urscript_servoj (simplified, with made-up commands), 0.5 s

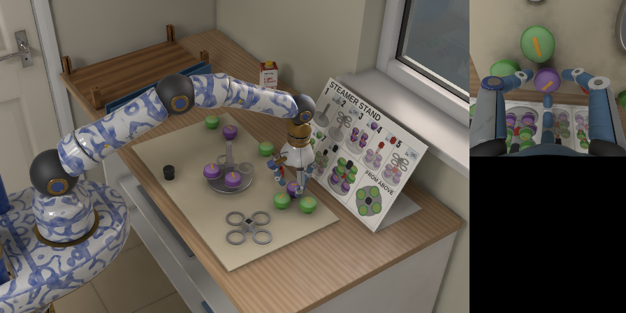R joints 15 57 -6 57 6 66 -84, 644 -186 46, 0 0 -100, 44 90 0, 53, tips 0 -35 146, 30 17 146, -30 17 147. Torso joints 508. Camera -224 -1160 1192, 44 64 -63, 82 -57 0
servoj([0.2579, 0.9968, -0.1081, 0.9895, 0.0975, 1.1605, -1.4678])
rq_move(160)
set_thumb([0.000, -0.035, 0.146])
set_index([0.030, 0.017, 0.146])
set_middle([-0.030, 0.017, 0.147])
set_torso([0.508])

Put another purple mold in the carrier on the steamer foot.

servoj([0.2585, 1.0020, -0.1069, 0.9970, 0.0972, 1.1467, -1.4702])
rq_move(173)
set_thumb([0.000, -0.031, 0.146])
set_index([0.026, 0.015, 0.146])
set_middle([-0.026, 0.014, 0.147])
